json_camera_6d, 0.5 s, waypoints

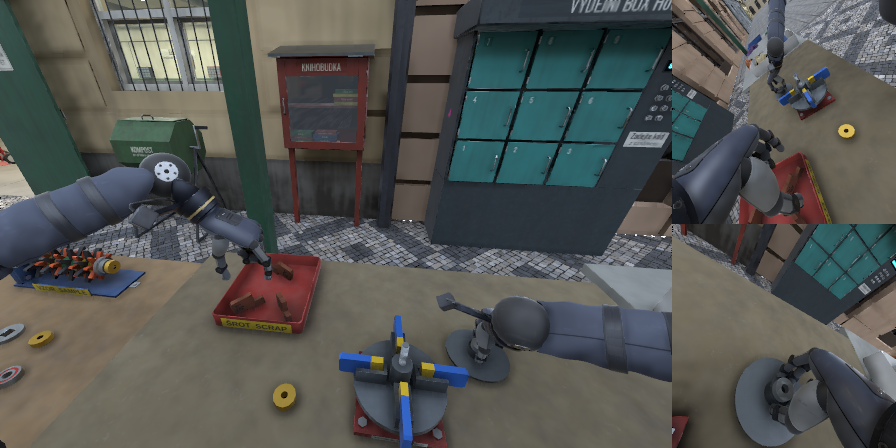R 307 266 553, 1 88 48, 51 -41 76, 29, tips 15 24 124, 25 70 125, 4 67 125, -10 40 60, -21 40 54. L -174 98 509, 1 87 48, -100 0 1, 44, tips 15 -6 124, 15 -87 125, 6 -43 74, -10 -40 66, -21 -39 60. Base. Camera 1342, 0 -88 -48
{"right": {"position": [0.307, 0.266, 0.553], "rotation": [-0.862, -0.237, 0.447, 0.506, -0.415, 0.756], "gripper": 0.029, "thumb": [0.015, 0.024, 0.124], "index": [0.025, 0.070, 0.125], "middle": [0.004, 0.067, 0.125], "ring": [-0.010, 0.040, 0.060], "little": [-0.021, 0.040, 0.054]}, "left": {"position": [-0.174, 0.098, 0.509], "rotation": [-0.004, 0.484, -0.875, -1.000, 0.003, 0.007], "gripper": 0.044, "thumb": [0.015, -0.006, 0.124], "index": [0.015, -0.087, 0.125], "middle": [0.006, -0.043, 0.074], "ring": [-0.010, -0.040, 0.066], "little": [-0.021, -0.039, 0.060]}, "base": [0.000, 0.000, 0.000]}

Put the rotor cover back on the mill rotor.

{"right": {"position": [0.269, 0.188, 0.494], "rotation": [-0.896, -0.209, 0.391, 0.443, -0.438, 0.782], "gripper": 0.014, "thumb": [0.019, 0.063, 0.108], "index": [0.021, 0.048, 0.118], "middle": [0.005, 0.050, 0.117], "ring": [-0.010, 0.042, 0.056], "little": [-0.022, 0.042, 0.051]}, "left": {"position": [-0.175, 0.098, 0.508], "rotation": [-0.004, 0.485, -0.875, -1.000, 0.004, 0.007], "gripper": 0.044, "thumb": [0.015, -0.006, 0.124], "index": [0.015, -0.088, 0.125], "middle": [0.006, -0.043, 0.074], "ring": [-0.010, -0.040, 0.066], "little": [-0.021, -0.039, 0.059]}, "base": [0.000, 0.000, 0.000]}
